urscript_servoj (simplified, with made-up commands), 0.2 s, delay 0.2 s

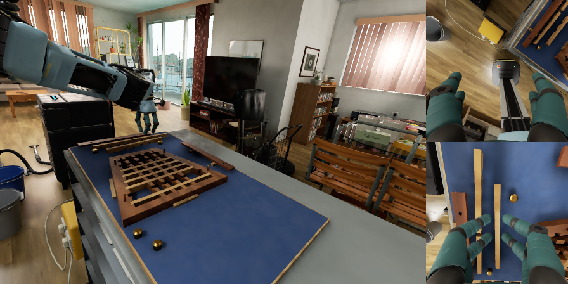R joints 69 21 -63 54 -117 93 -34, 606 -193 78, 0 0 -100, -48 -88 0, 17, tips 19 -17 131, 19 17 131, -19 16 131, -19 -17 131. L joints 119 47 -93 115 -65 98 -20, 385 145 308, 0 0 -100, 0 -100 0, 112, tips 19 66 131, 19 -66 131, -19 -66 131, -19 66 131. Torso joints 748. Base. Camera -172 -666 372, 91 21 -35, 25 -97 8
right: servoj([1.2064, 0.3725, -1.0961, 0.9512, -2.0404, 1.6286, -0.5912])
right: rq_move(216)
right: set_thumb([0.019, -0.017, 0.131])
right: set_index([0.019, 0.017, 0.131])
right: set_middle([-0.019, 0.016, 0.131])
right: set_ring([-0.019, -0.017, 0.131])
left: servoj([2.0699, 0.8157, -1.6169, 2.0095, -1.1263, 1.7107, -0.3535])
left: rq_move(0)
left: set_thumb([0.019, 0.066, 0.131])
left: set_index([0.019, -0.066, 0.131])
left: set_middle([-0.019, -0.066, 0.131])
left: set_ring([-0.019, 0.066, 0.131])
set_torso([0.748])
set_base([0.000, 0.000, 0.0000])

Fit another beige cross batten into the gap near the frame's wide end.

right: servoj([1.1742, 0.3550, -1.1113, 0.9053, -2.0530, 1.5724, -0.6018])
right: rq_move(217)
right: set_thumb([0.019, -0.016, 0.131])
right: set_middle([-0.019, 0.016, 0.132])
right: set_ring([-0.019, -0.016, 0.131])
set_base([0.000, 0.000, 0.0004])
